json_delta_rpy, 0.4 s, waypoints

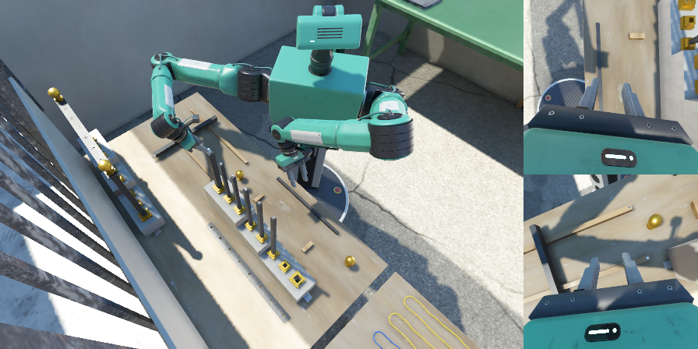R 278 -411 156, -36 35 -87, 70 71 0, 40. L 353 4 167, 35 36 -86, 71 -70 -1, 40. Base. Camera 953 61 1121, -52 -17 -84, -27 96 -3

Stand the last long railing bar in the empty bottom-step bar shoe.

{"right": {"position": {"x": 0.4, "y": -0.3, "z": -0.3}}, "left": {"position": {"x": 0.1, "y": -0.3, "z": 0.0}}, "base": {"forward": 8.8, "left": -20.1, "turn_left": 9.3}}
